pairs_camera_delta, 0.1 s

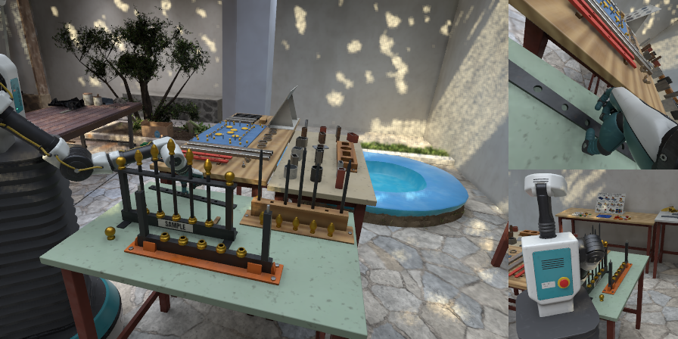R -267 96 1234, 3 94 35, 37 -33 87, 24, tips 16 20 106, 17 74 107, 6 43 74, -10 40 66, -21 39 60. Base. Camera 585, 4 -93 -38

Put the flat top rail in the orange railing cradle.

position x=+0 y=+2 z=+1 rotation rx=+0.0 ry=+0.0 rz=-0.1 grip=-1 thumb thumb_x=+0 thumb_y=+0 thumb_z=+0 index index_x=+0 index_y=-1 index_z=+0 middle middle_x=+0 middle_y=+0 middle_z=-1 ring ring_x=+0 ring_y=+0 ring_z=+0 little little_x=+0 little_y=+0 little_z=+0 | base forward=+0 left=+0 turn_left=+0.0
